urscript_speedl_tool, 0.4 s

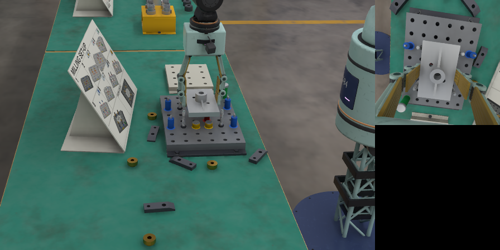R 71 811 1560, 0 100 0, -99 0 -11, 95. Camera 904, 2 50 86, 100 -3 0

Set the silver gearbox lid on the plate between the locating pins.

speedl(in_tool([0.000, 0.001, 0.042, 0.00, 0.00, 0.00]), a=5)
rq_move(131)
